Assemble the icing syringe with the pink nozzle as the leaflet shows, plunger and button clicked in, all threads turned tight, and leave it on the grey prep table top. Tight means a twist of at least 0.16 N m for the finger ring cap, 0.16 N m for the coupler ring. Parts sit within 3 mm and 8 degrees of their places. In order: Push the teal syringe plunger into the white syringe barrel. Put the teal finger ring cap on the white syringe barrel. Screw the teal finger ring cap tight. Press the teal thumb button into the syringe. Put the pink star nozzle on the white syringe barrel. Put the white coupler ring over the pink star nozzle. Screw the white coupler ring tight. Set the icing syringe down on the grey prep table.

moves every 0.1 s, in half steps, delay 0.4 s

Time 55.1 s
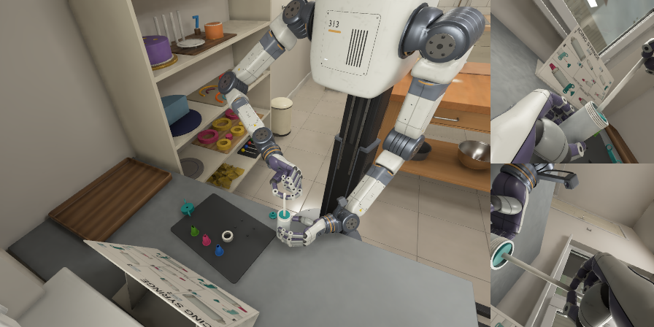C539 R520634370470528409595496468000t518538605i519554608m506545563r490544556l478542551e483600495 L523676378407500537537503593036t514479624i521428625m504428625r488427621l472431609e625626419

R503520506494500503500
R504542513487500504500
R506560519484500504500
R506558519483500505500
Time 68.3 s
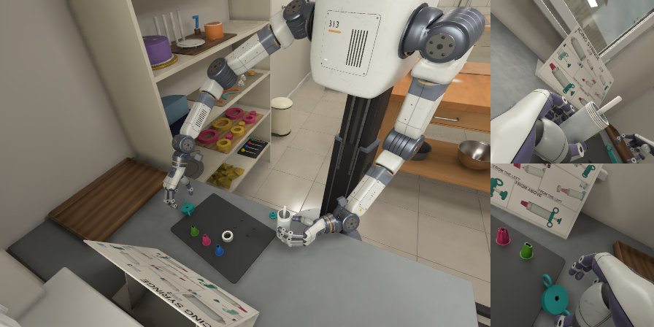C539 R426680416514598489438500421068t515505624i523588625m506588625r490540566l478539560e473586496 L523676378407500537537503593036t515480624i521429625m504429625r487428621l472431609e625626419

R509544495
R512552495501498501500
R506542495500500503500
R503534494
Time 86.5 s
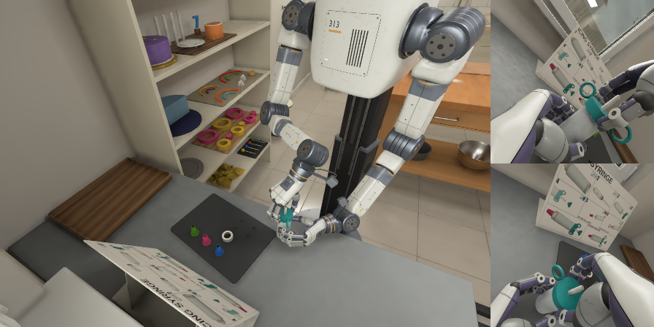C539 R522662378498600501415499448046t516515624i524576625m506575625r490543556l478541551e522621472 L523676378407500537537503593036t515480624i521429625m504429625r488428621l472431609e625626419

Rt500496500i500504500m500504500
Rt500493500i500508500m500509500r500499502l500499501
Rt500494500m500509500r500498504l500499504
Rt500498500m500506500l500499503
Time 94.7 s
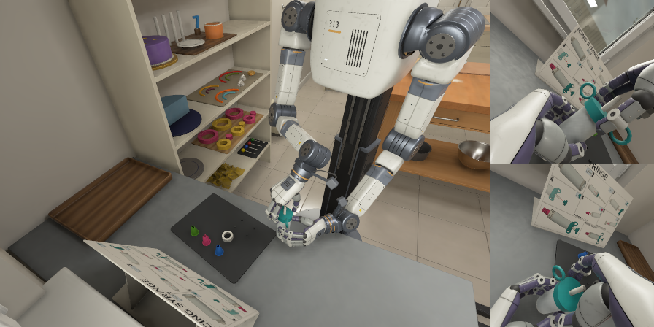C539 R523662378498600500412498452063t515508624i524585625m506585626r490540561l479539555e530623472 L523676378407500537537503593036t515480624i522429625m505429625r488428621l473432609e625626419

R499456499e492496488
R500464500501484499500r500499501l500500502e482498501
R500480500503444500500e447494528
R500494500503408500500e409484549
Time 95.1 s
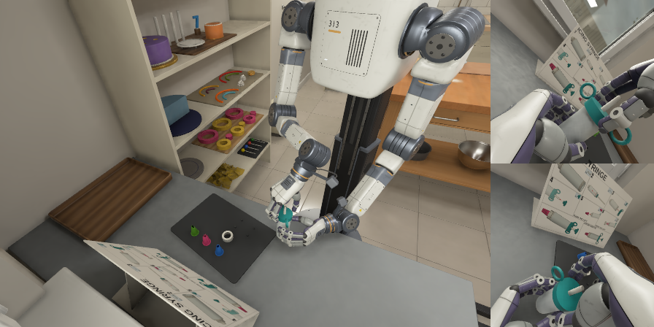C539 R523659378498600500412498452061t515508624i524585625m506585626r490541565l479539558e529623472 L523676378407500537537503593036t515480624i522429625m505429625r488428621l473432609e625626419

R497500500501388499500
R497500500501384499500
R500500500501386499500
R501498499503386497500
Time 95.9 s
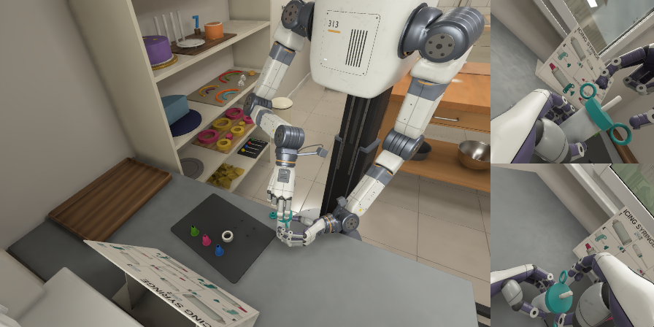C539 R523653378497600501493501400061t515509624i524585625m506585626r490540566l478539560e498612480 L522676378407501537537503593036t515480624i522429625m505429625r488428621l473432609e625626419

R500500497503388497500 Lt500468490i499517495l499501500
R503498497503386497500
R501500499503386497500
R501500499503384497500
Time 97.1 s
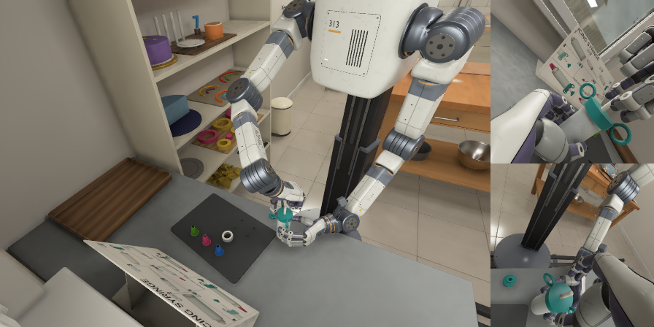C539 R523655378498600500590501544061t515509624i524585625m506585626r490540566l478539560e495587441 L523676378407500537537503593036t515480624i521429625m505429625r488428621l472432609e625626419

hold
hold
R500500500t500502500i500498500m500497500
R503500500501500501500t500505500i500495500m500495500
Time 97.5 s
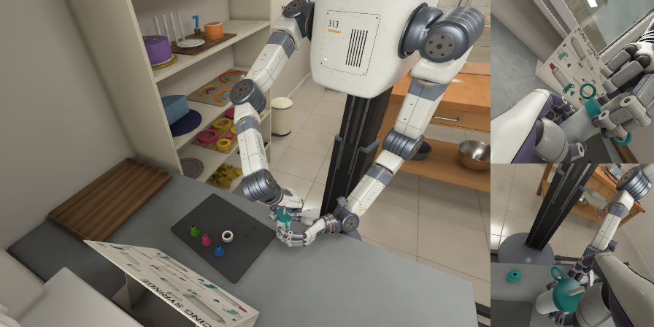C539 R523662379498600501589501546061t515509624i524585625m506585626r490540566l478539560e498588439 L522676378407500537537503593036t515480624i521429625m505429625r488428621l472432609e625626419

Rm500495500
Rt500505500i500495500m500495500
Rt500499500i500495500m500495500 Lm500508497l501501500
Ri500495500m500495500
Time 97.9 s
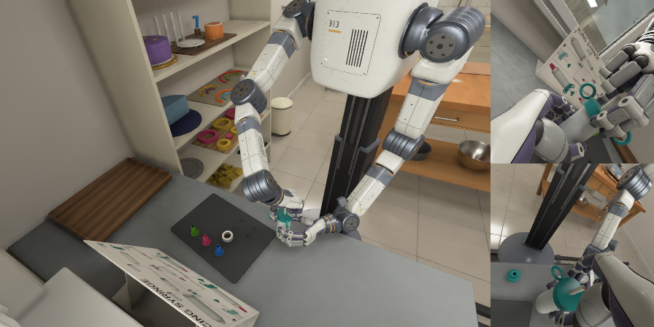C539 R523662378498600501589502546060t515509624i524584625m506584626r490540566l478539560e498588439 L523676378407500537537503593036t515480624i521429625m505429625r488428621l472432609e625626419

Ri500495500m500494500
Ri500500499m500494500
Rt500501500i500499500m500499500
R499500499500506500500t501512499i500495499m500496498r500500499l501500499
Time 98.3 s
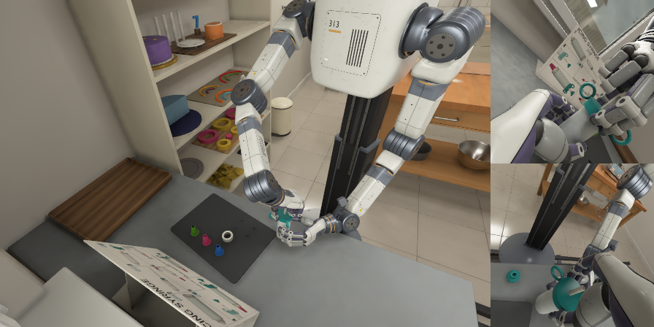C539 R523662378497600501589502546050t515512624i524578625m506577626r490540566l478539560e498588438 L523676378407500537537503593036t515480624i521429625m504429625r488428621l472431609e625626419

R499502499500538500500t501522497i499490499m500492497r500500497l501500497
R499502499497576500500t502528495i499487498m499487496
R499500501496600501500t502526495r500500497e442530597
R497500503496606501500t502527495i498485497m499485496r500500497l501500497
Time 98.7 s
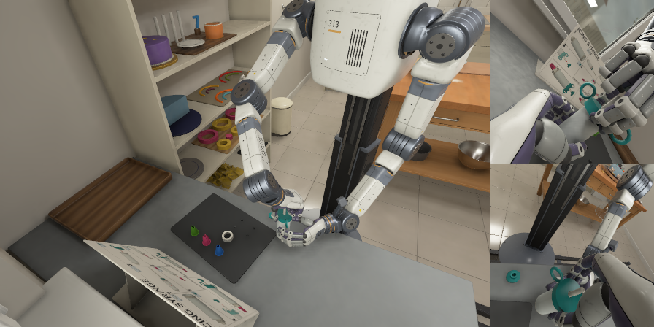C539 R523662378497600501589502546050t515510624i524576625m506575626r490540566l478539560e498588439 L522676378407500537537503593036t515480624i521429625m504429625r488428621l473431609e625626419

R499500501497604500500
R499500499496606498500r500500497
R500500500496602501500r499500497l500500498
R500500500496598501500
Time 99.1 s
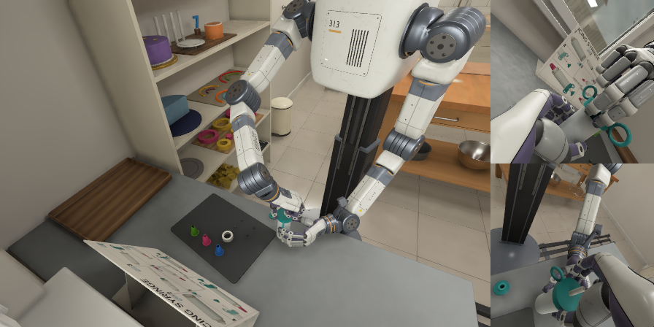C539 R523662378497600501600503497046t515514624i524575625m506574625r491540563l479539557e489593454 L523676378407500537537503593036t515480624i521429625m504429625r488428621l473431609e625626419

R500500500496596501500r500501497l500500498
R500500500496596501500
R501500501496598501500
R501502501496602501500t504528494r499501499l500501499
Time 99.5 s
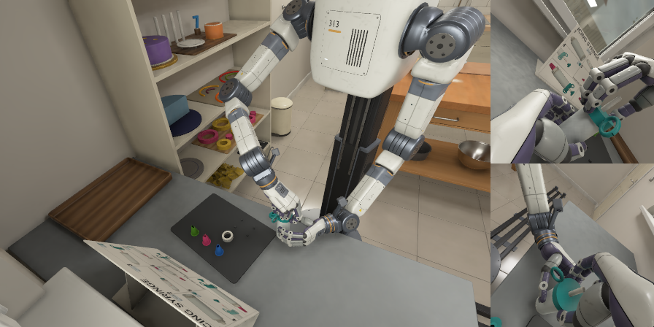C539 R523662378497600501574503433045t514513624i524574625m506573625r490540559l479539554e485598470 L522676378407500537537503593036t515480624i521429625m504429625r488428621l473431609e625626419

R500502500497604503500
R500500500497604503500
R500500500497606503500r500501499l500501499e610558486
R501502501497608503500
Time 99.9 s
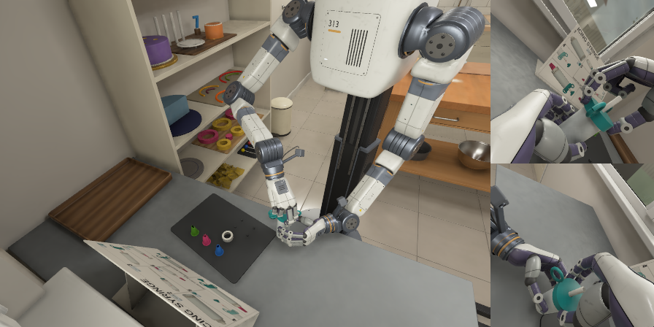C539 R523662378497600501527502404045t514514624i524574625m506574626r491541557l479539552e490605478 L523676378407500537537503593036t515480624i521429625m504429625r488428621l473431609e625626419

R501500501497594503500
R501500501500572503500
R501500501500558503500e555506463
R501502501501554501500e540500461
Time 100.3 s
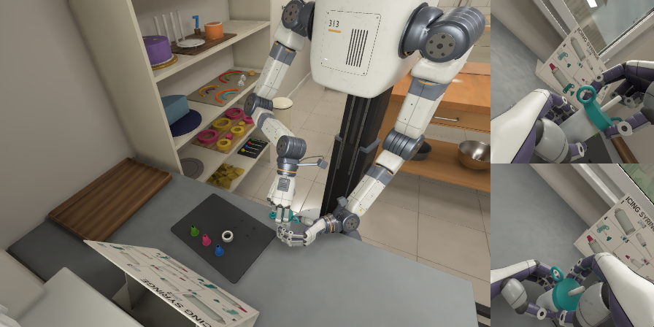C539 R523663378498600500449499414045t515514624i524574625m505574626r490542556l478541551e515620479 L523676378407500537537503593036t515480624i521429625m504429625r488428621l473431609e625626419

R501500501500542500500t507527495m500485495r500501500l500501500
hold
Rt510527495 Lt501468490m500508498r501506498l499502500
R501500501501502501500
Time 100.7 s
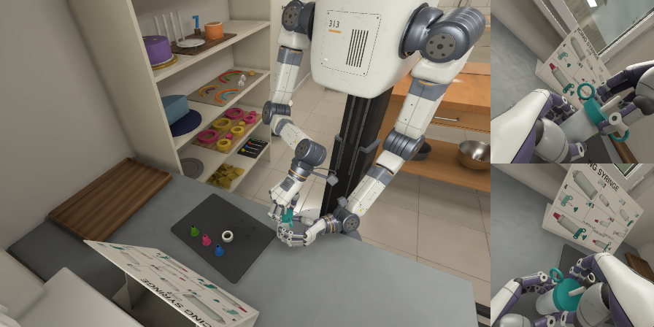C539 R523663378497600500415497447045t511514624i524574625m506574626r490542556l478541551e527622472 L523676378407500537537503593036t515480624i521429625m504429625r488428621l473431609e625626418

hold
hold
Rt507519497i498490498m499489497
Rt502506500i499497500m500497500
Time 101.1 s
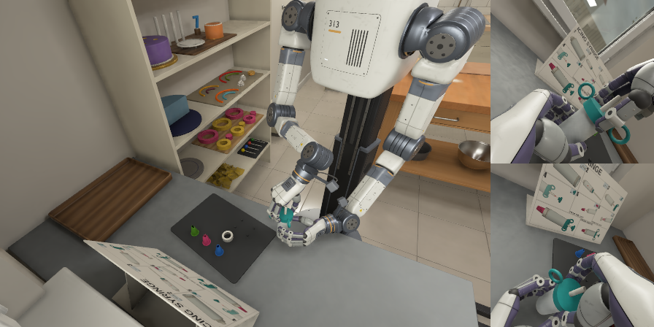C539 R523663378497600500409497459045t511514624i524574625m507575626r490543556l478542551e529622470 L523676378407500537537503593036t515480624i521429625m504429625r488428621l472431609e625626418

Rt500499500i500501500m500501500 Le503500497
Rt500497500i500503500m500503500
Rt501495500i500506500m500506500
Rt503490500i500512500m499512499r500499502l500500503
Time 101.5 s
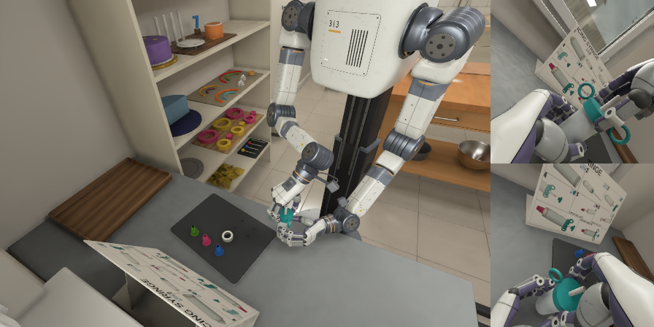C539 R523663378496600500409497459046t512514624i524574625m507575626r490543556l478542551e529622470 L523676378407500537537503593036t515480624i521429625m504429625r488428621l472431609e625626418

Rt503495500i499511500r500498506l501498505
Rt502498500i499506500m499505499r500498504l501498506
Rt501502500i499500500r500497504l500499503
Ri500498500r500498503l500500502
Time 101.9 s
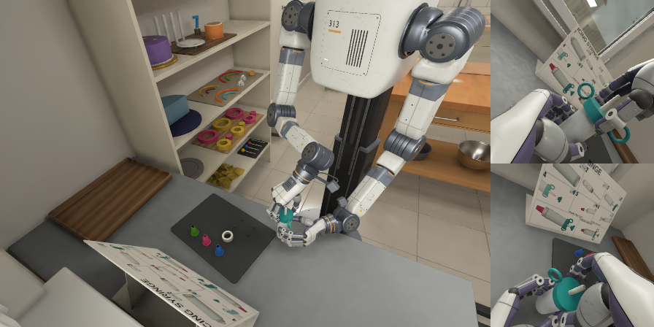C539 R523663378496600501409497459058t512508624i524581626m507582626r490543556l478542551e529622470 L523676378407500537537503593036t515480624i521429625m504429625r488429621l472432609e626626418

R500494500m500499500r500499503l500500502 Le506500495
R500474500r500500502e492496494
R501452499r500500502e488494490 Lr500505499l501501500
R501438499r500500502e479490484
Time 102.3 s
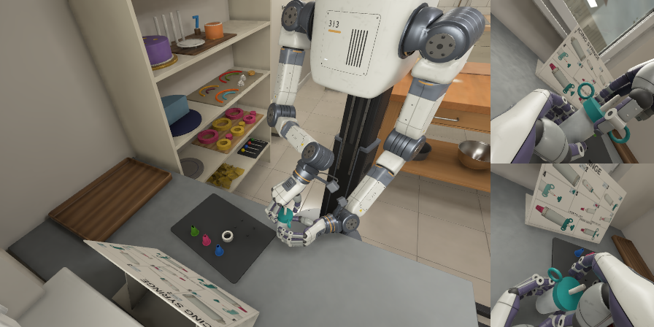C539 R523663378496600501409497460066t514506624i523587626m506587625r490540562l478540557e529622470 L523676378407500537537503593036t515480624i521429625m504429625r488429621l472432609e626626418

R500442500r500501501e468488483 L500496500500500497500
R493460507500494500500r500501501l501499501e463488496 L500484497496508490500
R487480512501490499500e467494511 L499470496488516481500
R484490515501486499500 L497468494480526472500
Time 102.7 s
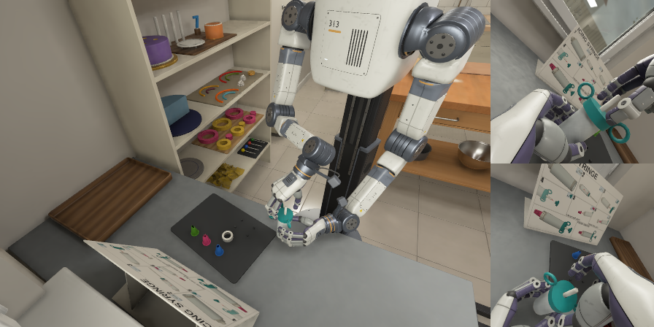C539 R523656378496600500409497459064t515507624i524586626m506587625r490539565l478540558e528622469 L523677378407500537537503593036t515480624i521429625m504429625r488428621l472432609e626626417

R484490515500486500500 L497474494474530466500
R484488515500486500500 L498484491470532465500
R482490513500486500500 L496490493466532469500
R481488512500486500500 L495494494461532473500
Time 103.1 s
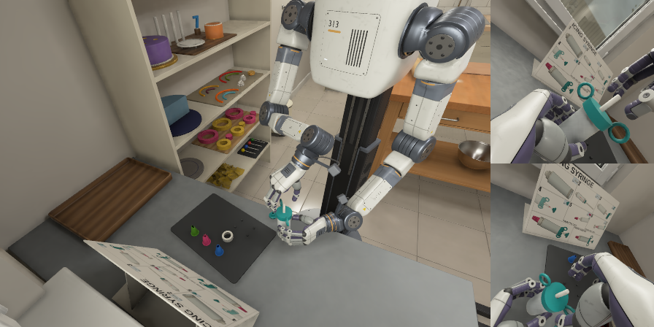C539 R521649380497600501411497454064t515507624i524586626m506587625r490540566l479539559e520620469 L522673378412514545546504589036t515480624i521429625m504429625r488428621l472432609e635626412

R484488512499486499500 L496496496460532477500
R484486512499486499500 L496498496458532481500
R482488513501484499500 L497498497457532486500
R482488513500484500500 L496500498455532487500
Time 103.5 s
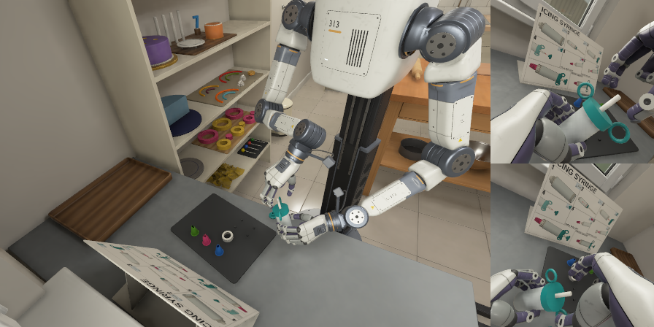C539 R518647383496600500415497447064t515507624i524586626m506587625r490540566l479539559e517620473 L522672377427540555563509577036t515480624i521429625m504429625r488428621l472432609e643622393

R482488513500486500500 L496502501454532491500
R484488515499486499500 L494502503451534494500
R482490516501486499500e486498524 L497502508451534497500
R485492516501486499500 L497500508450532499500
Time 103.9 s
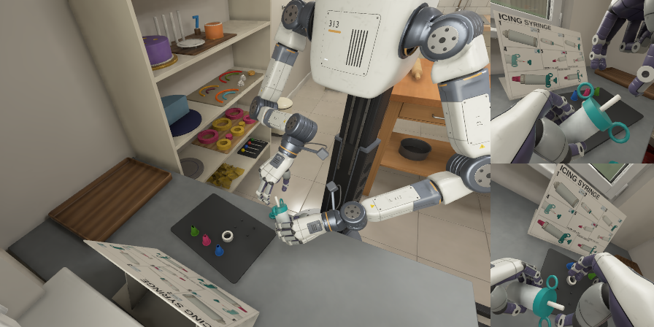C539 R515644385497600500421498438064t515507624i524586626m506587625r490540566l479539559e512619477 L522672377445564554579520557036t515480624i521429625m504429625r488428621l472432609e643614368

R484492515500486500500 L497500514450534502500
R482492516499488499500 L497498517450534505500
R481492518499488499500 L495496518449534506500
R484494518500488500500 L496496522450532508500e448462467
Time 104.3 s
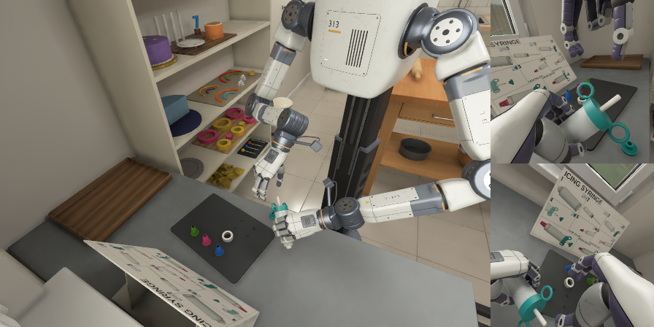C539 R511642388498600500428498430064t515507624i524586626m506587625r490540566l479539559e507618483 L522673377460584537591533526036t515480624i521429625m504429625r488428621l472432609e632601348

R484496518500488500500 L495494524449530509500
R484498518501488499500 L495490530450530511500
R485498519501488499500 L494488532449528509500
R485496519500488500500 L494484535450526511500
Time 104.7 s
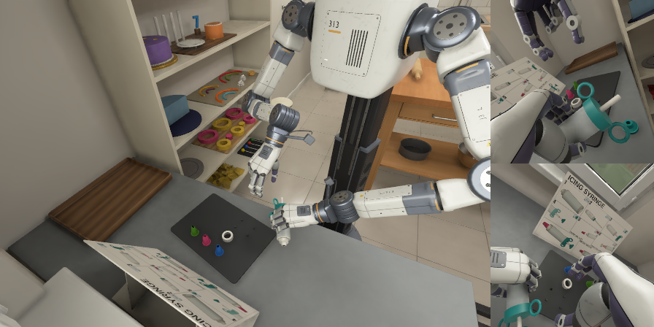C539 R508641391498600499435498424064t515507624i524586626m506587625r490540566l479539559e503616488 L521673379462591515592539492036t515480624i521429625m504429625r488428621l472432609e623594340

R484498521500488500500 L494484535449524512500
R485500519499488499500 L494484538449522512500e450490499
R485500519500490500500 L496482539450520514500e449496504
R485498519500490500500 L494480541448518515500e452502509
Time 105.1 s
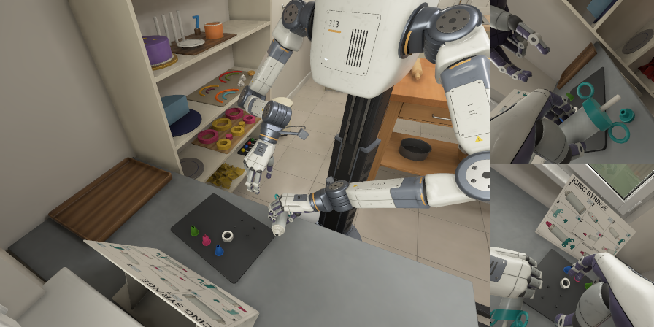C539 R505640395498600500441499420064t515507624i524586626m506587625r490540566l479539559e500614492 L520672384457590493585538464036t515480624i521429625m504429625r488428621l472432609e616590337

R484498518500490500500 L494482538450516516500e458510517
R482500519500490500500 L494482538451516518500e461516523
R485502519500490500500 L496484537453514519500e468520524
R486500521500488497500 L496484537452514522500e471524527
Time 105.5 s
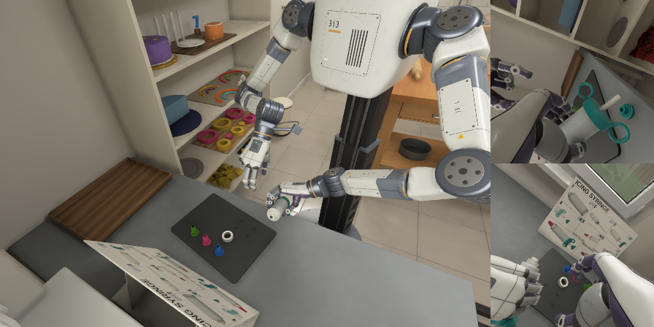C539 R502640398498600499447499415064t515507624i524586626m506587625r490540566l479539559e497612498 L518668390447579471575528441036t515480624i521429625m504429625r488428621l472432609e606588337

R485500519501488499500 L497486535452514525500e480530529
R485500519500490500500 L496492531455516528500e503538530
R485500519500490500500 L498498527459518530500e510538529
R485498519500490500500 L499504517463520534500e505530526
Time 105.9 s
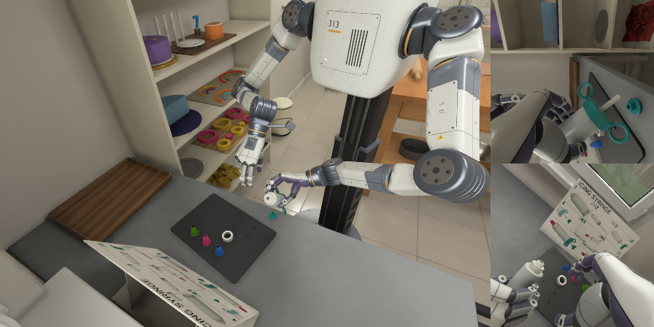C539 R499640402498600499453499412064t515507624i524586626m506587625r490540566l479539559e494609503 L517663397434559453566514426036t515480624i521429625m504429625r488428621l472432609e598590340

R484500518500490500500 L499508514466522537500e506528524
R484500518500488500500 L500514508470524538500e510528523
R482498519500488497500 L500518506476522536500e506526524
R484496518500488497500 L500524503488516522500e505524523
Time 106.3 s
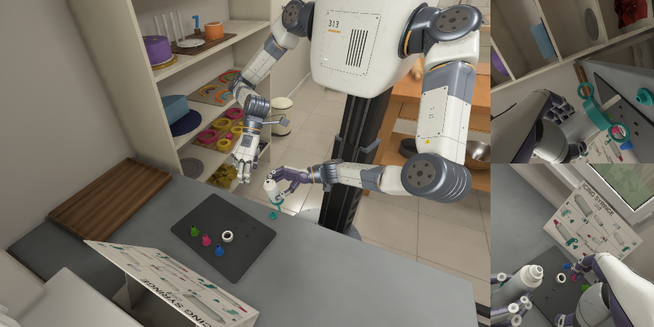C539 R496640407499600500461499408064t515507624i524586626m506587625r490540566l479539559e490604510 L515661403418525448554501416036t515480624i521429625m504429625r488428621l472432609e597598347

R485496516500490500500 L501528504e512522522
R491498511 L500520500e512516513
R497500506500498500500
Li499516496l499502500
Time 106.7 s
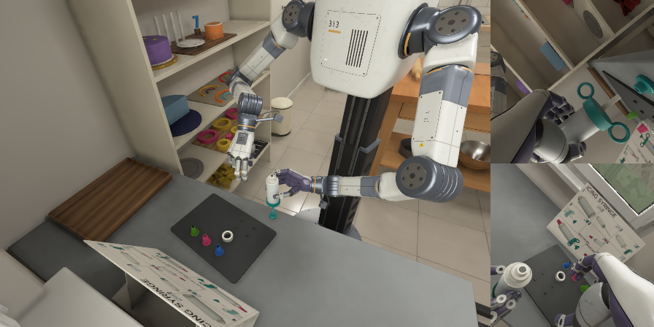C539 R492639410500600500468500405064t515507624i524586626m506587625r490540566l479539559e487600515 L515663405409497459541498409036t515480624i521429625m504429625r488428621l472432609e598604352

hold
Rt500501500m500499500
R516498488t500511500i500489500m500489500 L500502497499500501500l501500500
R541498470t501507500i500497500m500497500 L502506493496500501500
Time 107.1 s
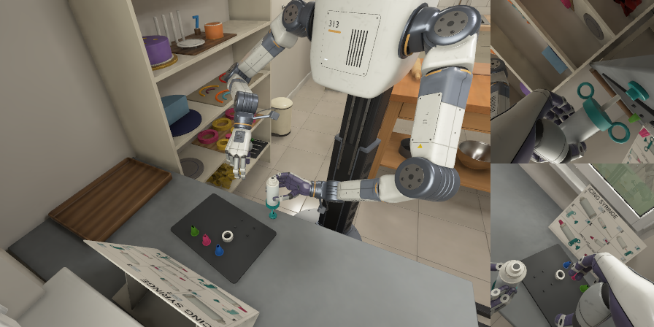C539 R491639412500600500471500404064t515507624i524586626m506587625r490540566l479539559e486598517 L515666405409497460541498409036t515480624i521429625m504429625r488428621l472432609e600606354

R558494457i500497500m500496500 L503510492
R564488454t500503500i500496500m500495500 L503510492499500501500
R566484453t500503500i500495500m500495500 L502508496l500502500
R565488456t500504500i500495500m500495500 L499508499
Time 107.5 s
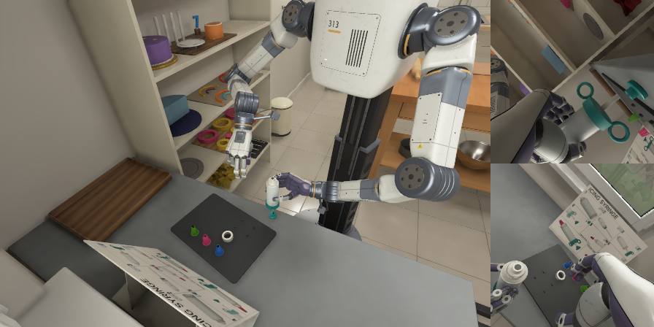C539 R493639410500600500471500404054t515512624i524581626m506581625r490540566l479539559e486599516 L515666405409496460541497409036t515480624i521429625m504429625r488428621l472432609e600606354

R557506461t500507499i500496499m500497499 L500506500
R542530472t501517497i499492498m500492498r500500497l500500498 L500506500
R526536484t500504499i500497499m500497499r500501500l500500499 L500504500
Rt500495501i500502501m500502501r500500501l500500501
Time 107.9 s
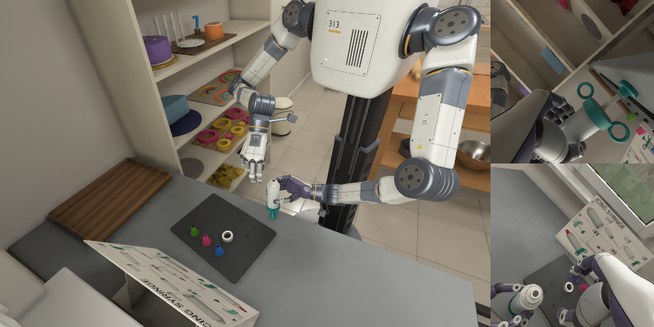C539 R507637400500600500471500404044t515517624i524577626m506576625r490540566l479539559e492608502 L515668403409495460541497409036t515480624i521429625m504429625r488428621l472432609e600606355

hold
Rl500500501
Ri500501500
L500500500
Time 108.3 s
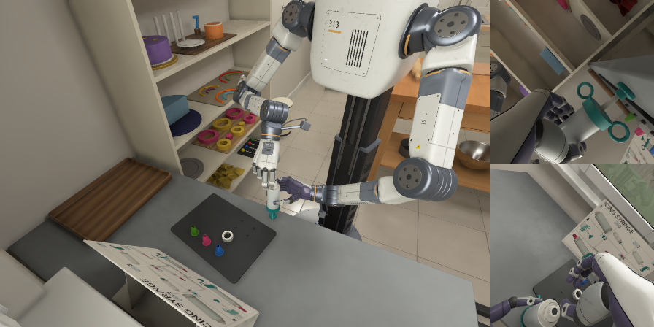C539 R513642396500600500471500404029t516527623i523571624m506571624r490540565l479539558e495611497 L515669403409495460541496409036t516480624i521429625m504429625r488428621l472432609e600607355

R500502500
R500510500 L500502500
R500518500e498498504 L500504500497500500500
R500522503 L500506503
R500520503 L500506503
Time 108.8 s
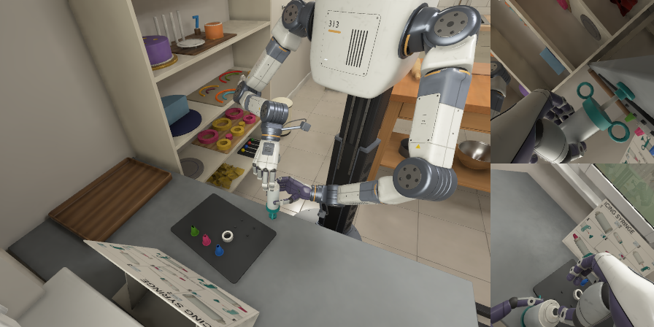C539 R513642396500600500471500404042t515518625i523575626m506575625r490540566l479539560e496611498 L515669403409495460541496409036t516480624i521429625m504429625r488428621l472432609e600607355

R501518501
R500514500 L500504500
R500512500 L500504500499500499500
R500514500 Lt499469491l501500500
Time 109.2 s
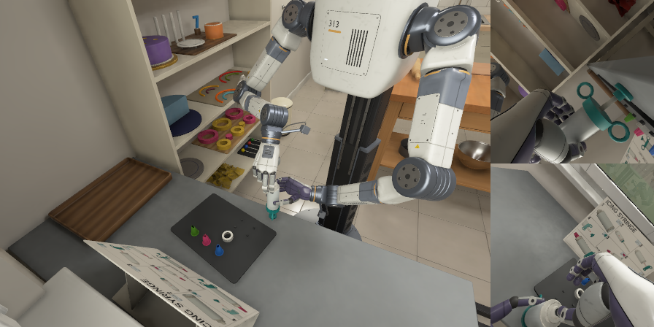C539 R513646397500600500471500404042t515518625i523575626m506575625r490540566l479539560e496611499 L515670404409495460541495409036t516480624i521429625m504429625r488428621l472432609e599607356

R501516501t500501500
R500518500 L500502500
R499522501
R499526501t500502500 Ll500502499
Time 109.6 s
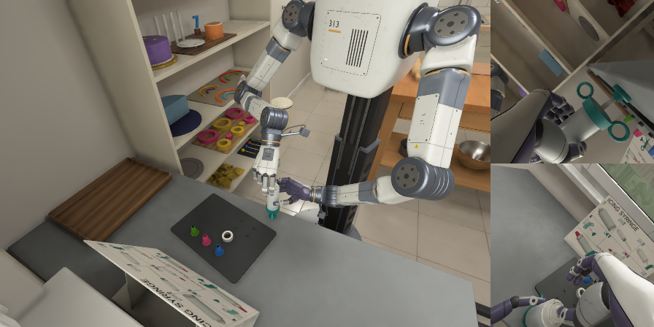C539 R513647396500600500471500404043t515517624i523575626m506575625r490540566l479539560e496611499 L515671404409495460541495409036t516480624i521429625m504429625r488429621l472432609e599607356

Rt500503500
L499500499
hold
Rt500504501
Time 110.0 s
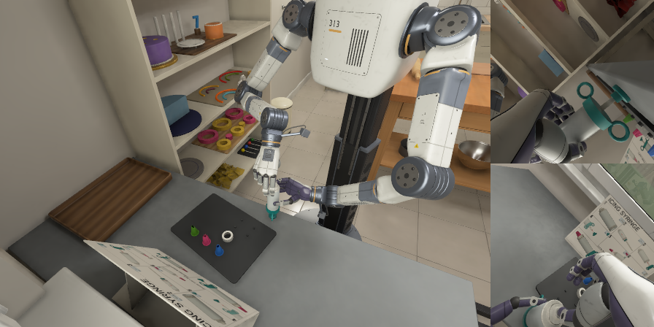C539 R514648396500600500471500404044t515516624i523575626m506575625r490540566l479539560e497612498 L516671404409495460541495409036t516480624i521429625m504429625r488429621l473432609e599607357

Rt500504501 Lt498468490
R496520504t500505501
R496514504
R496506504t501505500
R497496503
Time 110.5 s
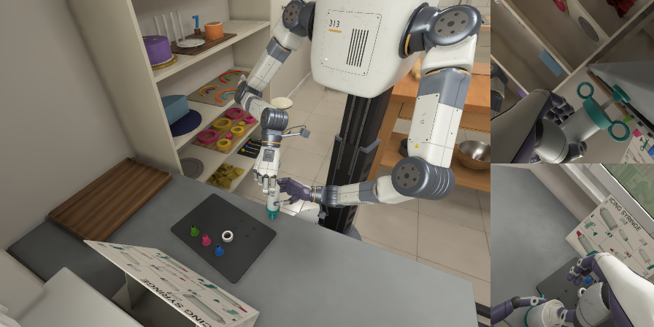C539 R514648396500600501471501404044t515517624i523575626m506575625r490540566l479539560e497612498 L516671404409495460541495409036t516480624i521429625m504429625r488429621l472433609e599607356

R499484501 L500498500
R500468500t500502500 L500494500
R500460500t500498500 L500490500
R500458500t500497500 L500488500
R500470500 L500488500
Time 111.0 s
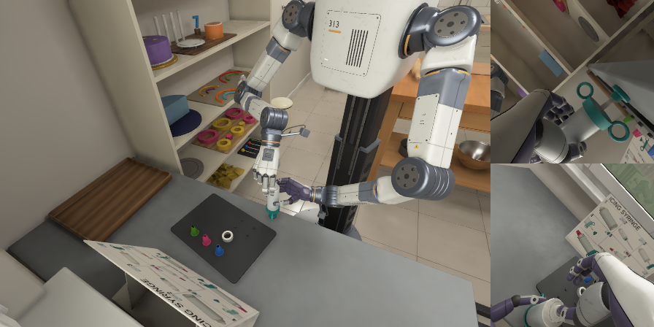C539 R513647397500600501471501404039t515521625i523575626m506575625r490540566l479539560e496612499 L515671404409495460540495409036t515480624i521429625m504429625r488429621l472432609e599607356

R500484500 L499490499
Rt500499500 L500492500
R500500500 L500496500
hold
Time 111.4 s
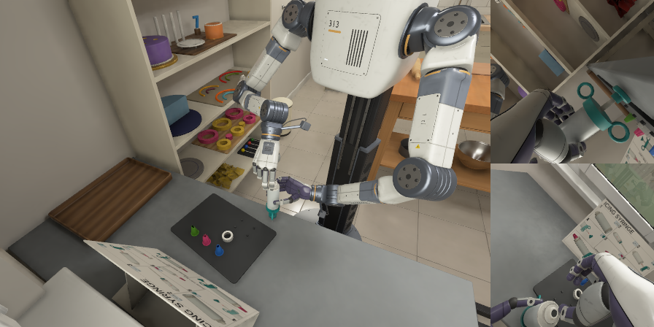C539 R513639397500600500471500404041t515520625i523575626m506575625r490540566l479539560e495610497 L516669404409495460541494409036t515480624i521429625m504429625r488429621l472432609e600606355

hold
R460510486500498500500 L499488499500496500500
R420520473500494500500 L496476496500490500500
R390528463 L490474490501482499500
